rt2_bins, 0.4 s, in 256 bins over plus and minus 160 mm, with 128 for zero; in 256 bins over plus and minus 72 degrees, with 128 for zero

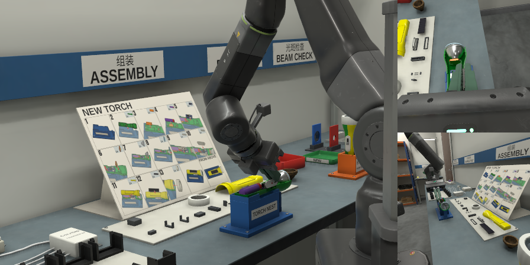R 437 202 911, 62 -42 -66, -58 -81 -3, 4. Base. Camera -919 222 1240, 98 11 -16, 10 -99 -4

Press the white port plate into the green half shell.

0 128 128 125 128 128 128 255 128 128 128
